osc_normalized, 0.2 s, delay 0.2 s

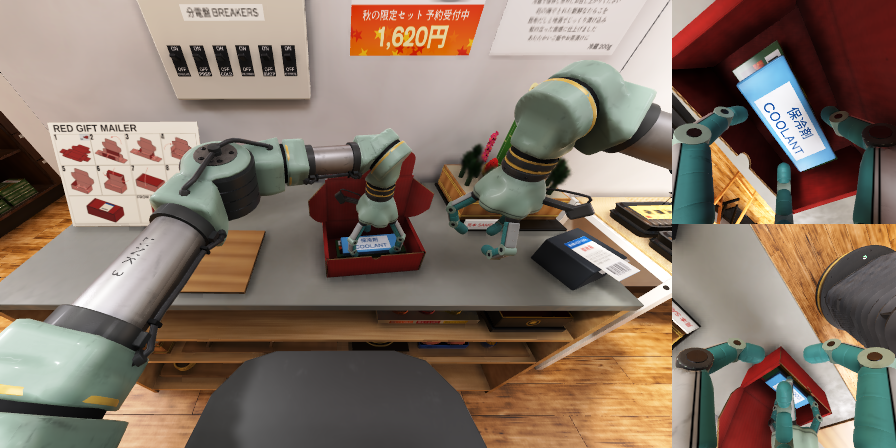R 423 -275 174, 4 1 -100, -44 90 -1, 46, tips 0 -31 133, 27 16 133, -27 16 133. L 520 -93 61, 0 0 -100, 100 10 0, 92, tips 0 55 146, 47 -27 147, -47 -27 147. Base. Head 0 42. Camera 110 -3 497, 74 0 -67, 0 -100 0

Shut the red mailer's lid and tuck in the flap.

[0.000, 0.000, 0.000, 0.000, 0.000, 0.000, 0.34, 0.000, 0.000, 0.000, 0.000, 0.000, 0.000, 0.000, 0.000, 0.000, -0.195, 0.208, 0.088, 0.000, 0.000, 0.000, -0.30, 0.000, 0.000, 0.000, 0.000, 0.000, 0.000, 0.000, 0.000, 0.000, 0.000, 0.000, 0.000, 0.000, 0.000]
